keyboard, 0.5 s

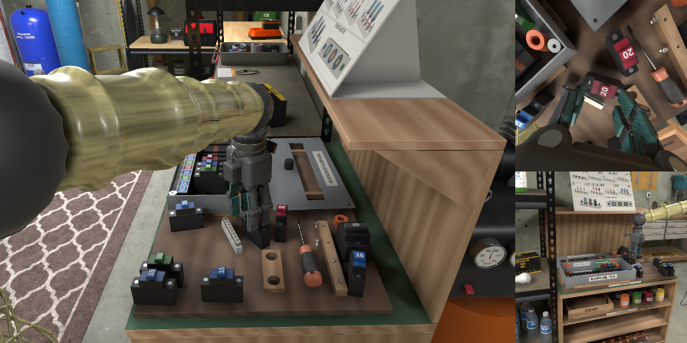R -13 464 627, 0 100 0, 60 0 -80, 52. Camera 558, 0 50 86, 100 -1 0

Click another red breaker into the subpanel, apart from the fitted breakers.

> f12
